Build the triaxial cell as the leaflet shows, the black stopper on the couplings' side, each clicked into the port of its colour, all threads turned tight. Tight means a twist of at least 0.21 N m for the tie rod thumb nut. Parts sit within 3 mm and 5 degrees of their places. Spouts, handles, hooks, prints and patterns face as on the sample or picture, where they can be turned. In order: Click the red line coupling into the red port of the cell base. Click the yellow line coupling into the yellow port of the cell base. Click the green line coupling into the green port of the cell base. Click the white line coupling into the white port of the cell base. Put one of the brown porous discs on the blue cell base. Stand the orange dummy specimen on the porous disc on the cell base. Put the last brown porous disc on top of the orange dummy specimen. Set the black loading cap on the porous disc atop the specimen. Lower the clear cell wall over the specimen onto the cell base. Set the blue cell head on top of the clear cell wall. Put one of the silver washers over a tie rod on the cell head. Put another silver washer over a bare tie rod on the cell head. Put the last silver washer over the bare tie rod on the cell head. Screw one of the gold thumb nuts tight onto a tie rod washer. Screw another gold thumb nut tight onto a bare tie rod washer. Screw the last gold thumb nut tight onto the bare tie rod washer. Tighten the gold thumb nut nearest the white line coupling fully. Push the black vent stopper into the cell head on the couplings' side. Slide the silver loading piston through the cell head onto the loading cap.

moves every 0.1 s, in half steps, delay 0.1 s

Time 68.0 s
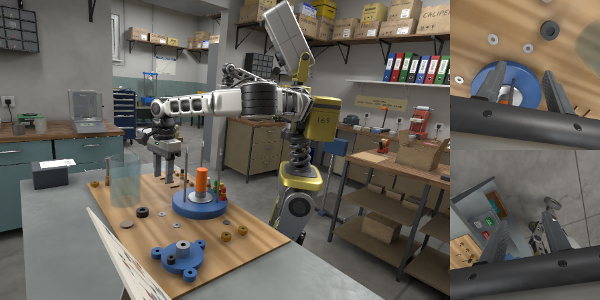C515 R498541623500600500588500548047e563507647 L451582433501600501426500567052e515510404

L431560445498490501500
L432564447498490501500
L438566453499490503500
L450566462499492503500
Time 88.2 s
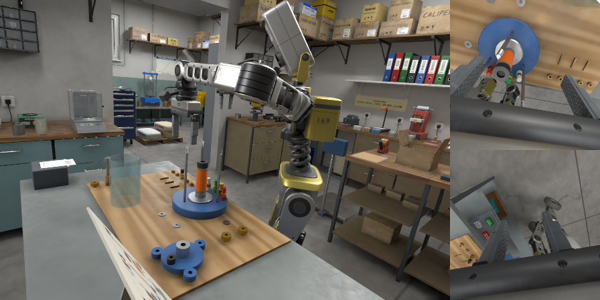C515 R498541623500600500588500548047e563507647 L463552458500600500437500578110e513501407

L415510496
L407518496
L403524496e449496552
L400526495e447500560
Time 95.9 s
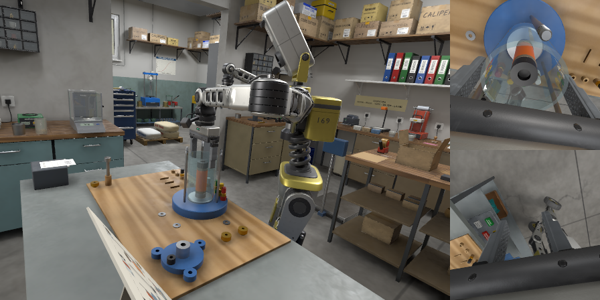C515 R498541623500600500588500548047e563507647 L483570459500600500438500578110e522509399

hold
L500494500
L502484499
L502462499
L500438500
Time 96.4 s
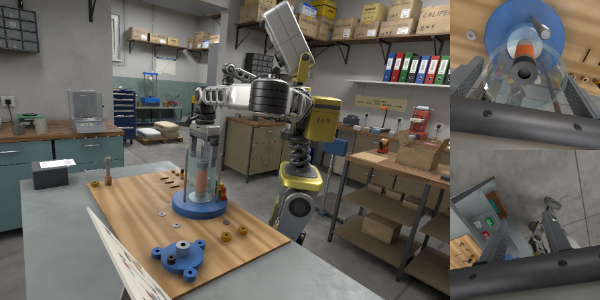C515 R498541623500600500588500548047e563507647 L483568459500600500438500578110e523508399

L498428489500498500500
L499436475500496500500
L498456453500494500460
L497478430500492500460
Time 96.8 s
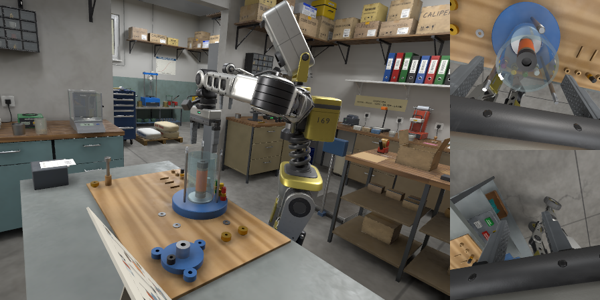C515 R498541623500600500588500548047e563507647 L483554455500600500436500577110e527508397

L497490419500492500460
L497496419500492500469
L498508420499492498500
L498526420497492499500
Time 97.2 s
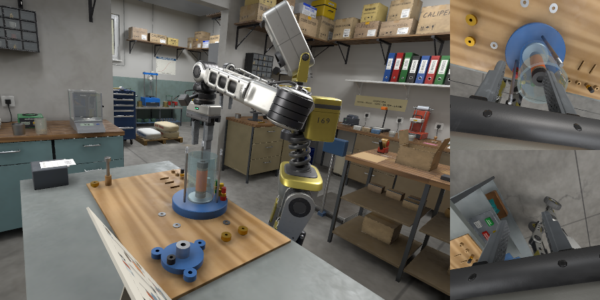C515 R498541623500600500588500548047e563507647 L482552438500600501431499573046e537515393

L497544419498490501500
L497558414500490500500e545538495
L497564414500490500500e544538496
L497566414498490501500e534530499
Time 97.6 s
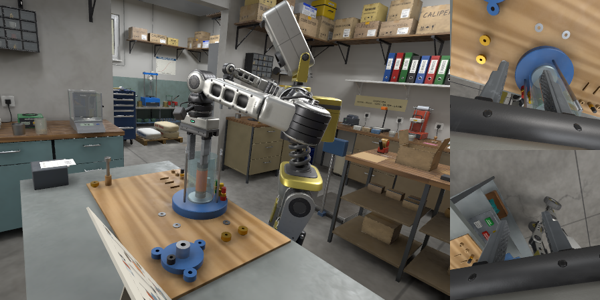C515 R498541623500600500588500548047e563508647 L481562420500600501427500568046e547523391

L497568414498490501500e530518499
L498568416500492500500e525512499
L498568416500492500500e516508500
L497568414498490501500e507506500
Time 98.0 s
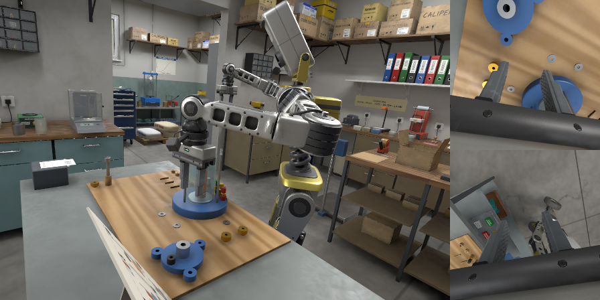C515 R498541623500600500588500548047e563508647 L481576402500600501422500563046e552526391

L497566423498490501500e500502500
L497562439498494501500e493492500
L498552460498496501500e490484499
L499538482e490486499
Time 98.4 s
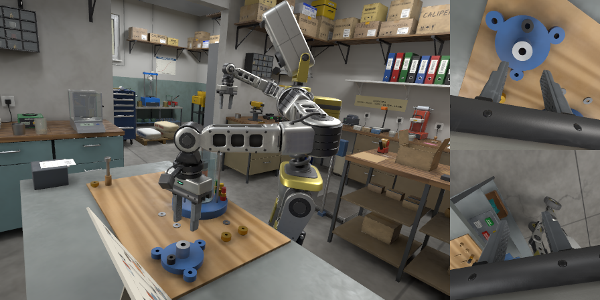C515 R498541623500600500588500548047e563507647 L480591387500600500419500558046e551524391

L498524497
hold
hold
hold
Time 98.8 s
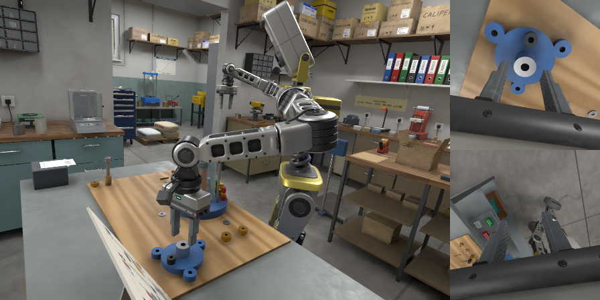C515 R498541623500600500588500548047e563508647 L480595385500600500418500558046e550523391

L500510500
L500522500
L500534500e488486500
L501540502e481480499
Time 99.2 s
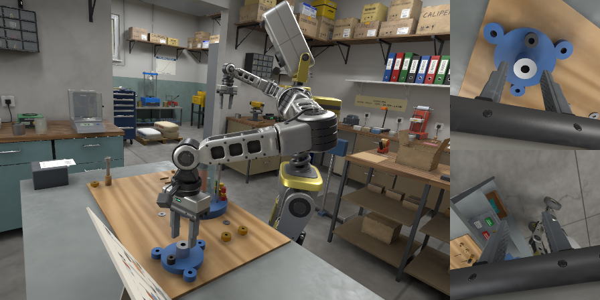C515 R498541623500600500588500548047e563507647 L480598385500600500418500558046e549522391

L501536502e482488501
L498524501
L498510501
hold
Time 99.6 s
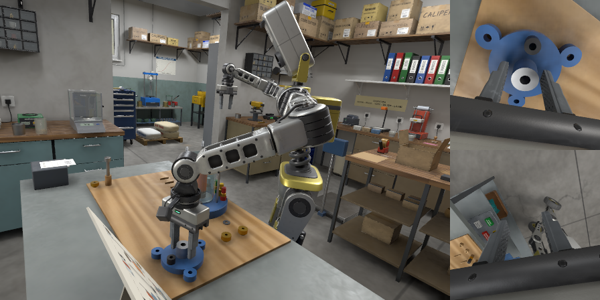C515 R498541623500600500588500548047e563508647 L480605386500600500418500558046e546520391

hold
L500500500500500500460
L500500500500500500460
L500500500500500500466
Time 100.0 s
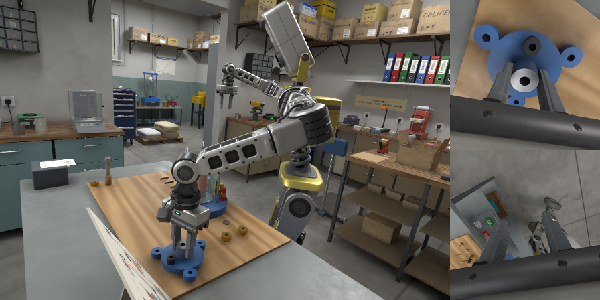C515 R498541623500600500588500548047e563508647 L480605386500600500418500558033e546521391

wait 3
L500490500
L501476502500498500500
L499458510500490500500
L499448519500480500500
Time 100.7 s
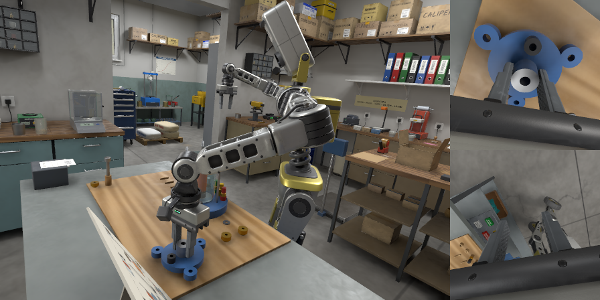C515 R498541622500600500588500548047e563508647 L480602386500600500417500556034e548521391

L500448528500470500500
L500456532500464500500
L501462534500462500500
L501464534501462502500
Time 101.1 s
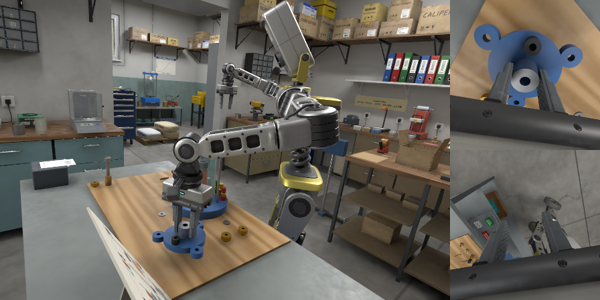C515 R498541622500600500588500548047e563508647 L480592392500600500407500536034e551521391

L501464534501464502500
L501464534500464500500
L501464534500462500500
L499462535500462500500
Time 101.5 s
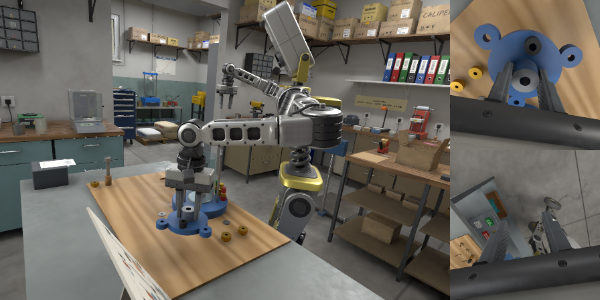C515 R498541622500600500588500548047e563508647 L481585399500600500400500509034e552521391

L501464534500462500500e498506501
L502464536500462500500
L501464534500462500500
L501464534500462500500
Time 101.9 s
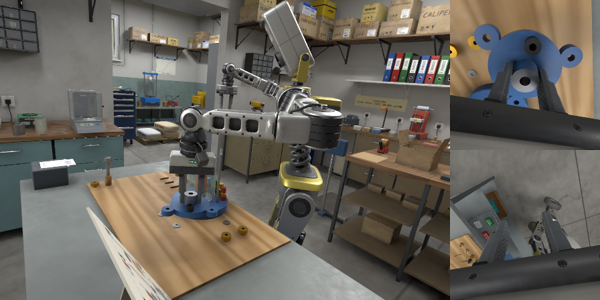C515 R498541622500600500588500548047e563508647 L481578407500600500402500480034e551521391

L502464536500462500500
L502464536500462500500
L501462534500462500500
L501464534500462500500
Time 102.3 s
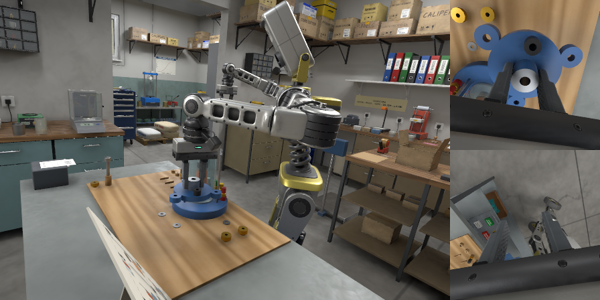C515 R498541622500600500588500548047e563508647 L481571414500600500411500453034e549520391

L501464534501462502500
L501464534500462500500
L501462534500462500500
L502464536500462500500
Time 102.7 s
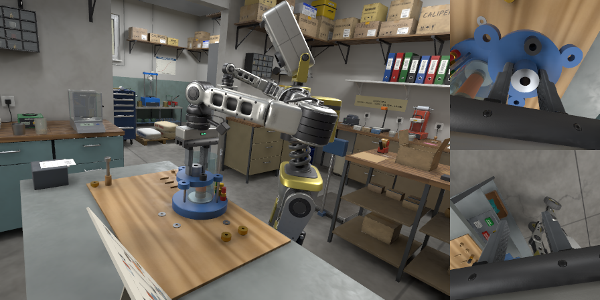C515 R498541622500600500588500548047e563508647 L481563421500600500428500430034e546519391

L501464534500462500500
L501464534500462500500
L501464534500462500500
L502464536500462500500
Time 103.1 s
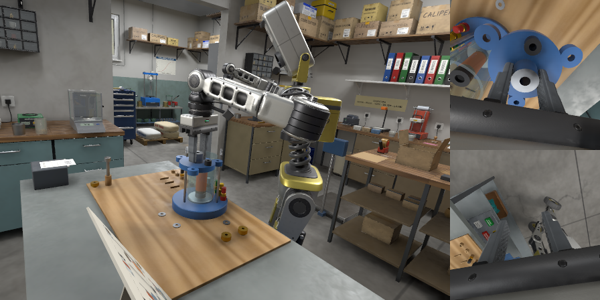C515 R498541622500600500588500548047e563508647 L482556429500600500451500413034e541517392

L501466534500462500500
L501466534500462500500
L501468534500462500500
L501470534501462502500
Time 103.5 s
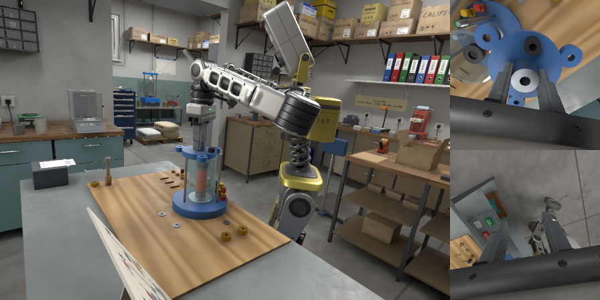C515 R498541622500600500588500548047e563508647 L482549436500600500477500403034e536514394

L503478533500462500500
L503486533500462500500
L501492534500462500500e483482510
L501496534500462500500
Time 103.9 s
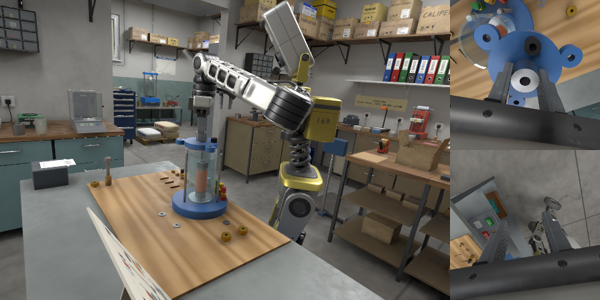C515 R498541623500600500588500548047e563508647 L482546443500600500506500400034e531512395

L502494536500462500500
L502496536500462500500
L501492534500462500500
L501488534500462500500
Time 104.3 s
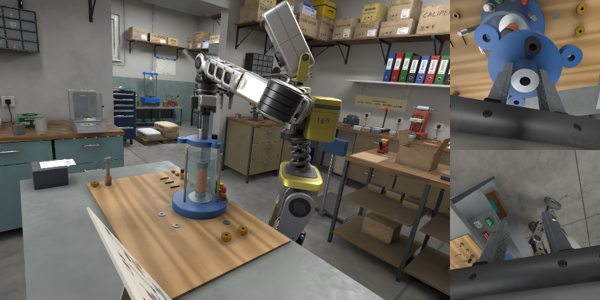C515 R498541623500600500588500548047e563508647 L483545451500600500533500406034e526508397

L501486534500464500500
L502490531500464500500
L502504527503472501500
L501518518501480502500
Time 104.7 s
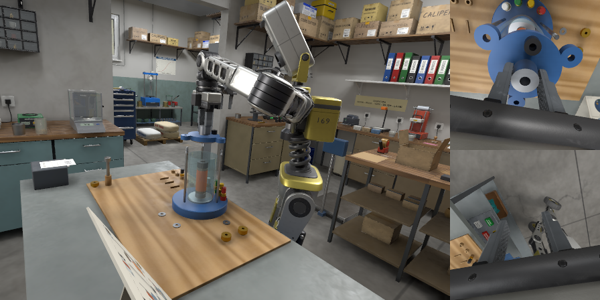C515 R498541623500600500588500548047e563508647 L483544458500600500557500418034e522506400

L502522508500490500500
L502520503
L500512500
L500502500500500500500
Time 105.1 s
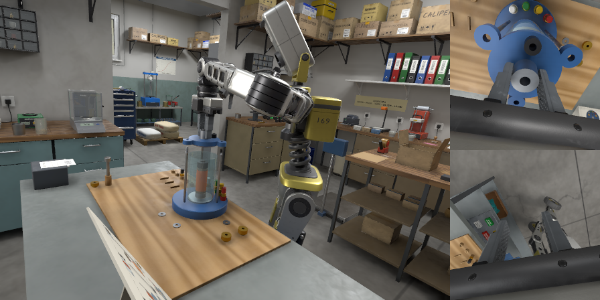C515 R498541623500600500588500548047e563508647 L483549459500600500563500422034e522507400

hold
hold
L500500500
L500506500
L500514500
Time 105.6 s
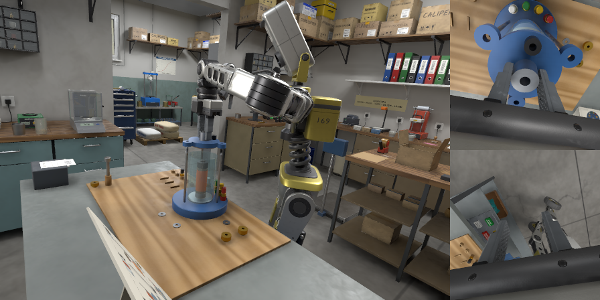C515 R498541623500600500588500548047e563508647 L483550459500600500563500422034e522507400

L500522500
L500530500
L502534499
L502526499
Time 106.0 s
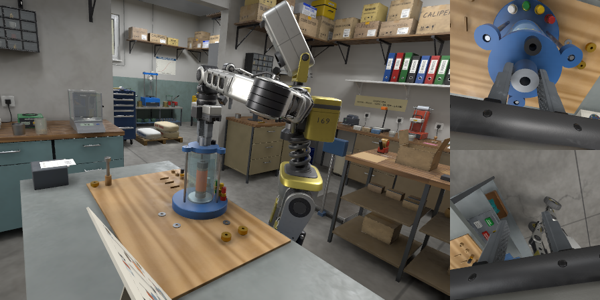C515 R498541623500600500588500548047e563508647 L483556459500600500563500422034e522509399

L500512500
L501502502
L501498502
hold
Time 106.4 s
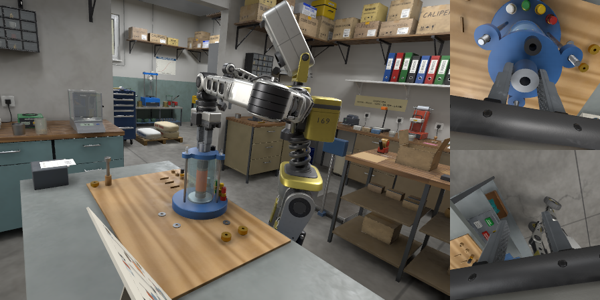C515 R498541623500600500588500548047e563508647 L483559459500600500563500422034e523510399

hold
L500500500498498501510
hold
L500502500500500500500
hold
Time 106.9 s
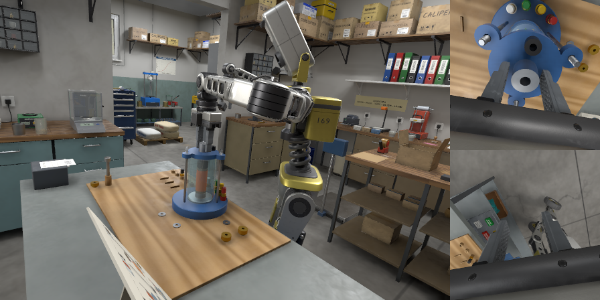C515 R498541623500600500588500548047e563508647 L483559459500600500563500422044e522510399

L500494500
L500482500
L496466498
L492452493
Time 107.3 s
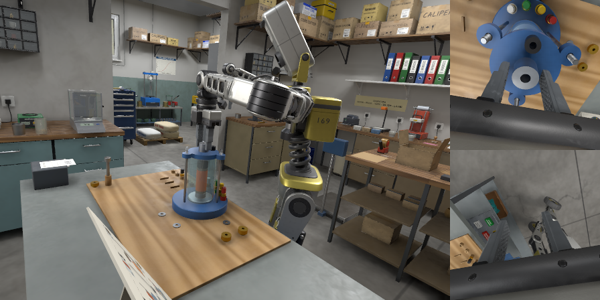C515 R498541623500600500588500548047e563508647 L483555459500600500563500422044e522509399

L480458486
L464480474e498488504
L448508461499500498492
L433528451
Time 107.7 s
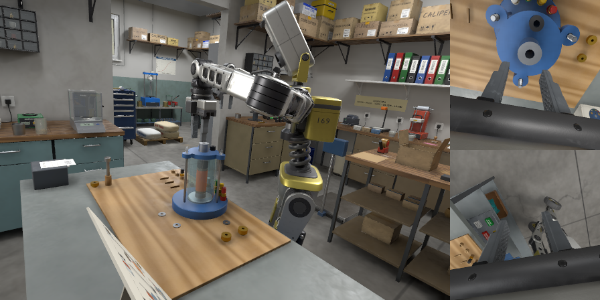C515 R498541623500600500588500548047e563508647 L475550454500600500563500422038e522507400

L428546447
L428558447
L435570452
L446582462
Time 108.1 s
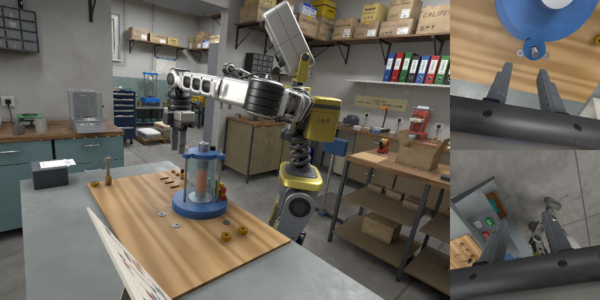C515 R498541623500600500588500548047e563508647 L460562443501600500563499422036e519510401

L461592472
L476602482
L488606491
L495608496e484518512
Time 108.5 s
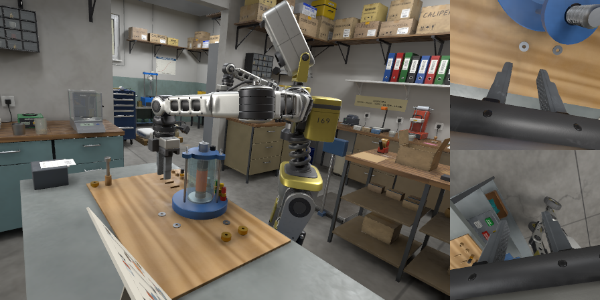C515 R498541623500600500588500548047e563508647 L454583439501600500563499422036e515514403

L499602498
L500590500
L501572502
L501548502
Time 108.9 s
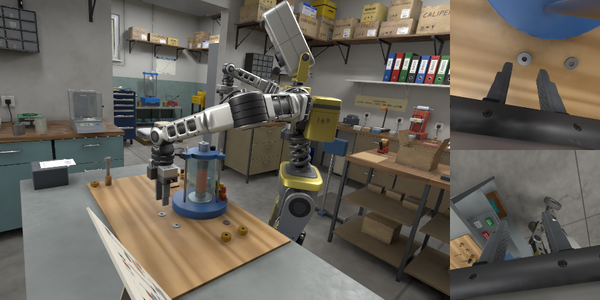C515 R498541623500600500588500548047e563508647 L454603438501600500563499422036e511518406

L500524500
L500508500
hold
L500500500
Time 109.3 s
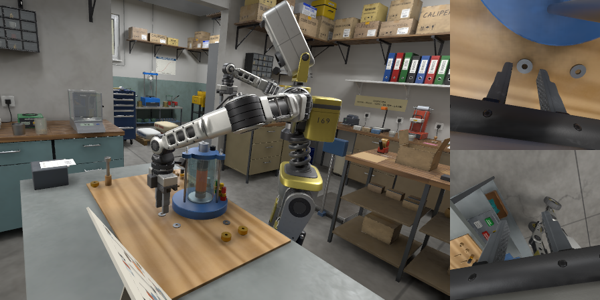C515 R498541623500600500588500548047e563508647 L454606438500600500563500422036e510519406

hold
L500504500
L500514500
L498520501501502502500
L498520501
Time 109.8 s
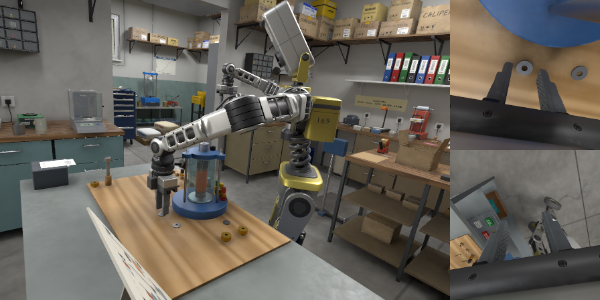C515 R498541623500600500588500548047e563508647 L454609438500600500563500422036e510520407

L500514500500500500500
hold
hold
L500500500500500500464
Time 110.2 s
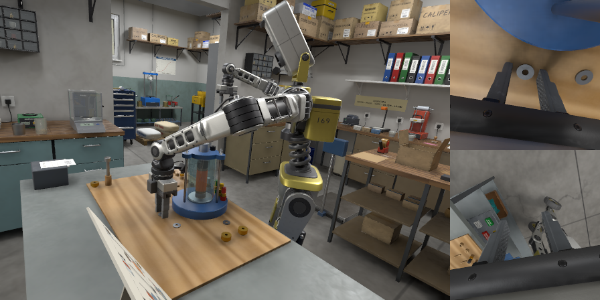C515 R498541623500600500588500548047e563508647 L454611439500600500563500422036e509521407

hold
hold
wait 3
L500490500
L500476500
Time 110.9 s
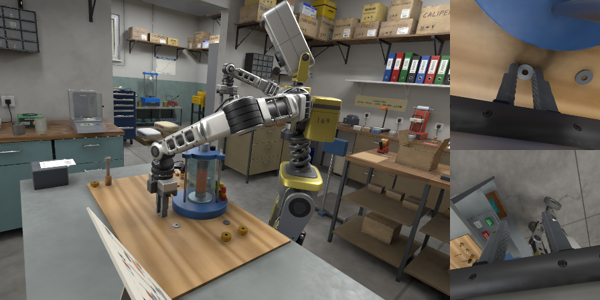C515 R498541623500600500588500548047e563508647 L454610439500600500563500422021e510521407

L500454500
L502436499
L500416500
Re500500500 L500400500e518470487
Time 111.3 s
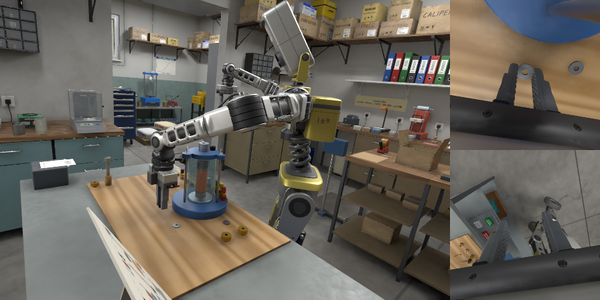C515 R498541623500600500588500548047e563508647 L454599438500600500563500422021e513517404

L501394506e514466492
L505396516500502500500e509474495
L508406534500506500500e499478503
L512418553499508498500
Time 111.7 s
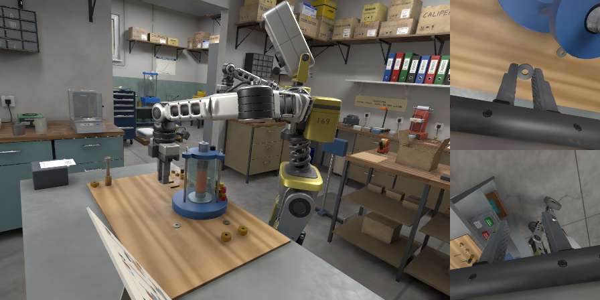C515 R498541623500600500588500548047e563508647 L455577441499600500562501421021e516511403

L515436574499512498500
L518450591500514500500
L522462598502514499500
L523466600502516499500
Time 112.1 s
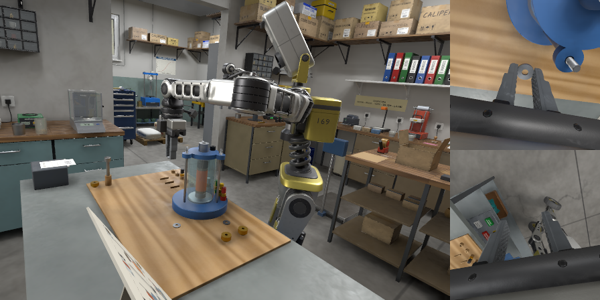C515 R498541623500600500588500548047e563508647 L458564458499600500554500416021e509507408

L521466601500516500500
L521468601500514500500
L521468601502514499500
L521466601502516499500e459468561
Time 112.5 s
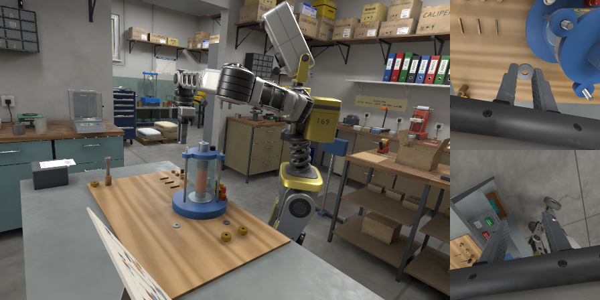C515 R498541623500600500588500548047e563508647 L463557479500600500545500411021e500502419

L520466599500516500500e459466570
L521468601500516500500e462470575
L521470601500514500500e468474576
L521468596502514499500
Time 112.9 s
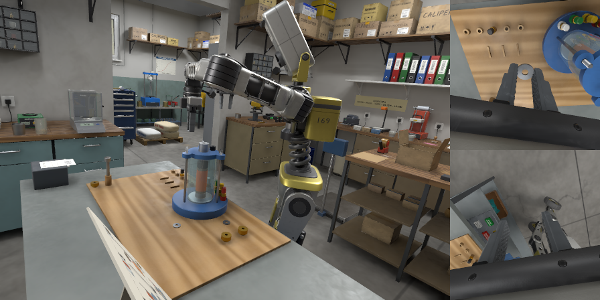C515 R498541623500600500588500548047e563508647 L468549501500600499534500406021e491495436

L518470584502514499500
L515476570501510502500
L509484548501506502500
L505492529500504500500
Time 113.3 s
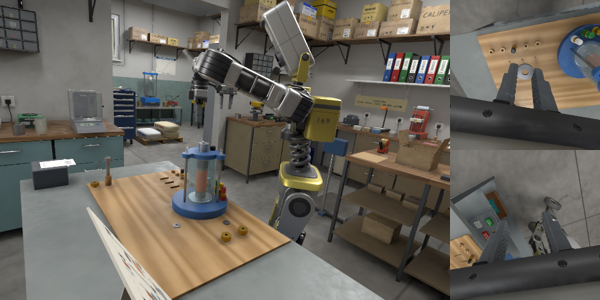C515 R498541623500600500588500548047e563508647 L472544518499600500525500403021e488491449

L503496512
hold
L500500500
hold
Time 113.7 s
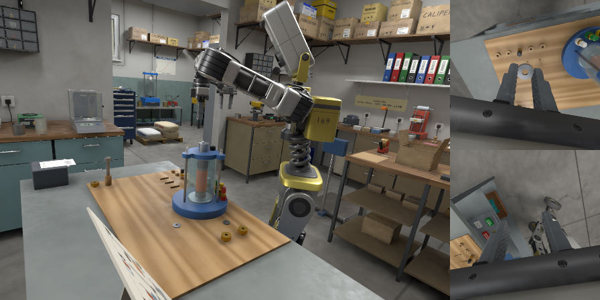C515 R498541623500600500588500548047e563508647 L472543521500600500524500403021e488491450

B500500501
B500500508
B500500522
R499500498 B500500539
R498500497 L500500496 B500500552
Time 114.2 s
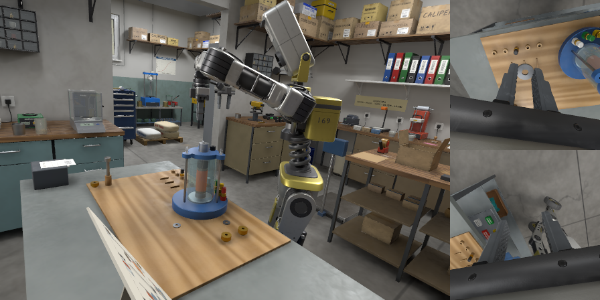C515 R492541618500600500584500554047e555508645 L472543514500600500530500405021e492491445

R498500497 B500500562
B500500568
B500500571
B500500569
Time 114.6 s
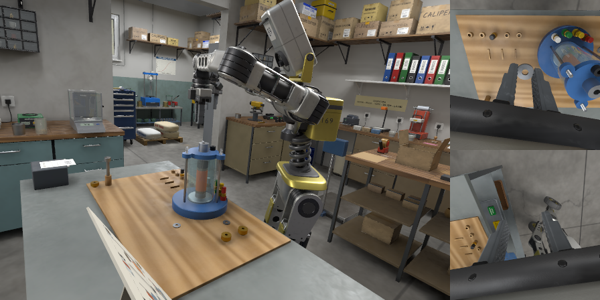C515 R474541598500600500572500569047e530508638 L475543493500600500548500412021e508491429

R500500500 B500500563
L500500500 B500500553
B500500540
B500500525
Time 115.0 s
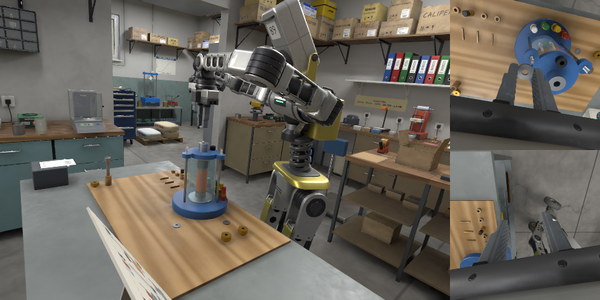C515 R462541579500600500560500580047e511507628 L480543476500600500562500422021e524491418

R501500502 L499500503 B500500510
R502500503
L499500503
hold
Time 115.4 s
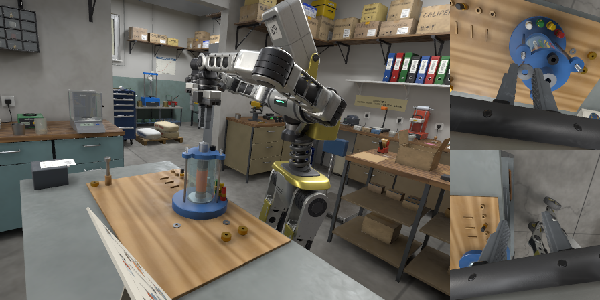C515 R461541578500600500559500581047e509508627 L481543475500600500563500423021e525491418

hold
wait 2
L499506503
L498514504
L498518504500502500500
